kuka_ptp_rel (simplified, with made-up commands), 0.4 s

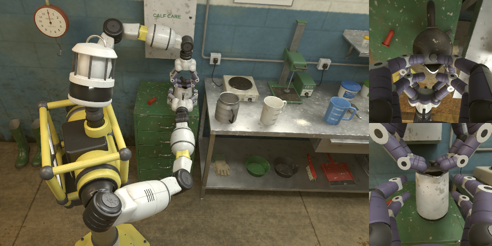R joints 58 -19 -70 60 -144 12 -78, 745 582 971, 38 92 -6, 92 -39 0, 139, tips 29 -83 235, 29 82 235, -29 83 235, -29 -83 235. L joints -42 136 33 83 -58 77 2, 757 598 1029, 2 6 -100, 96 -29 0, 33, tips 29 29 211, 29 -29 210, -29 -28 210, -29 29 210. Torso joints 567. Camera 19 -1032 2189, 33 69 -65, 92 -38 6

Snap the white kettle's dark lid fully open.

R: PTP_REL {A1 2.14, A2 -1.59, A3 -1.87, A4 -4.09, A5 2.59, A6 -2.41, A7 -0.03}
R: GRIP(145.4)
L: PTP_REL {A1 -0.72, A2 0.89, A3 -0.15, A4 -1.15, A5 0.67, A6 -0.13, A7 1.96}
L: GRIP(31.6)
